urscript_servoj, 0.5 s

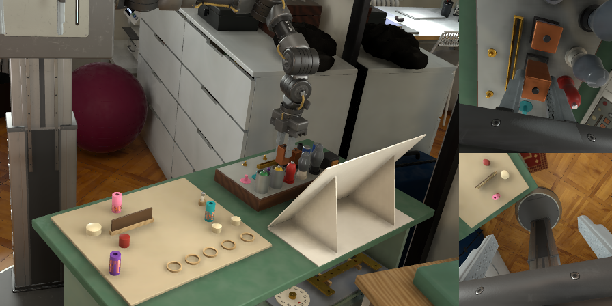R joints 130 11 -86 112 -84 41 -165, 383 -53 509, 0 0 -100, 0 -100 0, 110. L joints 79 91 -109 90 -60 0 19, 289 674 111, -1 0 -100, 94 34 0, 29. Torso joints 894. Base. Camera 1734 -133 925, -82 36 -46, 34 93 12
servoj([2.2705, 0.1871, -1.4996, 1.9626, -1.4628, 0.7090, -2.8714]) # right
rq_move(0) # right
servoj([1.3756, 1.5872, -1.9074, 1.5749, -1.0450, -0.0019, 0.3342]) # left
rq_move(187) # left
set_torso([0.894])
set_base([0.000, 0.000, 0.0000])

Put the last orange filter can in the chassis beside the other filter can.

servoj([2.2700, 0.1870, -1.5008, 1.9613, -1.4632, 0.7088, -2.8732]) # right
servoj([1.3526, 1.5745, -1.9240, 1.5656, -1.0029, -0.0007, 0.3392]) # left
rq_move(255) # left
set_base([0.000, 0.000, 0.0001])
